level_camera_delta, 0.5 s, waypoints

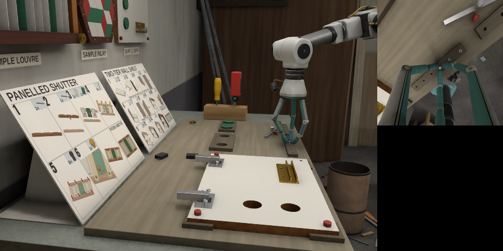R 338 320 1146, 0 100 0, 99 0 13, 12, tips 0 -12 199, 11 6 200, -11 6 200. Base. Camera 360, 0 23 97, 100 -1 0

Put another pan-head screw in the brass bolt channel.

R500500500500500500488t500507499i493496499m507496499 B500500500
